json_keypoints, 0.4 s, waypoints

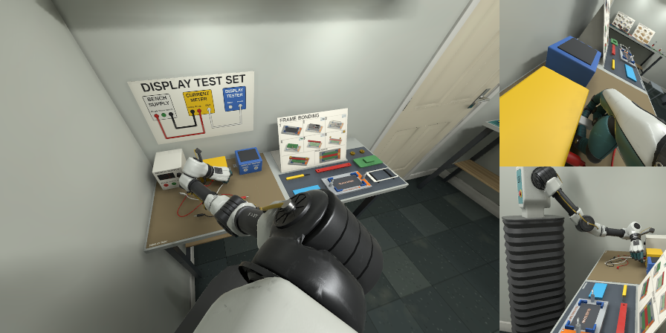R 477 -458 19, 14 -18 -97, -65 -75 5, 3, tips 18 34 106, 18 59 108, 6 45 63, -10 43 56, -22 42 51. Base. Head -55 46. Camera 38 -70 706, 40 -57 -72, -82 -57 0
{"arm": {"points": [460.3, -436.1, 136.2, 484.7, -449.1, 18.8, 469.4, -466.8, 19.9], "thumb": [17.7, 33.6, 106.1], "index": [18.4, 58.7, 108.0], "middle": [6.2, 45.4, 62.5], "ring": [-10.1, 43.4, 55.7], "little": [-22.0, 41.8, 50.5]}, "base": [0.0, 0.0, 0.000], "head": [-0.962, 0.801]}

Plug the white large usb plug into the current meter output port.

{"arm": {"points": [461.4, -437.2, 135.8, 484.8, -451.5, 18.6, 471.7, -466.6, 19.5], "thumb": [18.8, 44.3, 101.0], "index": [20.2, 48.2, 102.2], "middle": [6.2, 45.7, 61.8], "ring": [-10.6, 43.2, 55.6], "little": [-21.3, 41.0, 50.7]}}
